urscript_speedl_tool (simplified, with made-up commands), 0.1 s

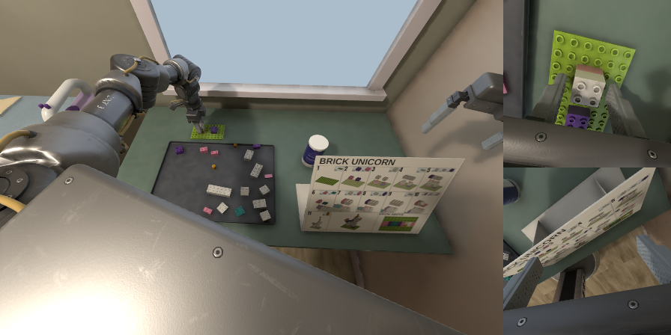R 456 307 274, 0 100 0, 92 0 -39, 110. L -250 652 637, 0 100 0, 4 0 100, 47. Head 23 58. Camera 694, 0 85 52, 100 0 0

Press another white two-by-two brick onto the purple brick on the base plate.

right: speedl(in_tool([0.000, 0.000, 0.000, 0.00, 0.00, 0.00]), a=5)
right: rq_move(0)
left: speedl(in_tool([0.000, 0.000, 0.000, 0.00, 0.00, 0.00]), a=5)
left: rq_move(145)
set_head([0.00, 0.00])
